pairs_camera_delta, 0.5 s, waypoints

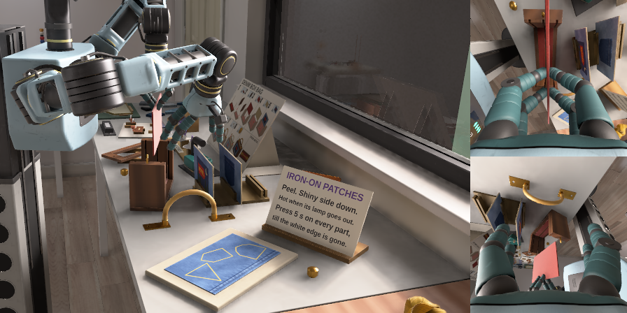R -100 -48 1275, -27 74 62, -82 15 -55, 112, tips 19 -66 131, 19 66 131, -19 66 131, -19 -66 131. L -213 -145 1464, -4 94 34, 100 3 2, 0, tips 19 5 130, 19 -7 130, -19 -7 131, -19 6 130. Base. Camera 603, 3 -95 -32

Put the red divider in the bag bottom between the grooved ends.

R: position x=+0 y=+0 z=+0 thumb thumb_x=+0 thumb_y=+1 thumb_z=+0 index index_x=+0 index_y=+0 index_z=+0 middle middle_x=+0 middle_y=-1 middle_z=+0 ring ring_x=+0 ring_y=+0 ring_z=+0 | L: position x=-13 y=+8 z=+1 rotation rx=-0.2 ry=+0.4 rz=+1.0 thumb thumb_x=+0 thumb_y=-28 thumb_z=-20 index index_x=+0 index_y=+42 index_z=-37 middle middle_x=+0 middle_y=+41 middle_z=-38 ring ring_x=+0 ring_y=-41 ring_z=-38
